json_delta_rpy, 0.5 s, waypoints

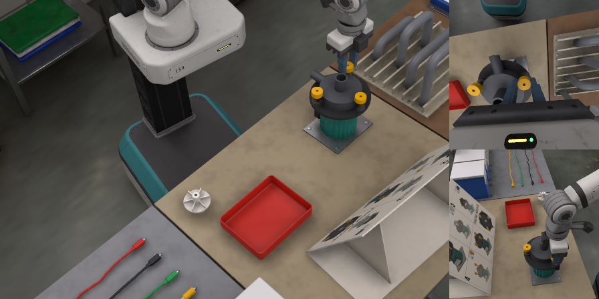R 609 225 172, 0 0 -100, -12 99 0, 27. Camera 1514 -575 1368, -56 27 -78, 53 84 -9

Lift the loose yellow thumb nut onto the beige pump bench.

{"arm": {"position": {"x": 0.4, "y": -0.1, "z": -0.4}, "rotation": {"roll": 0.0, "pitch": 0.0, "yaw": -46.1}, "grip": 0.38}}
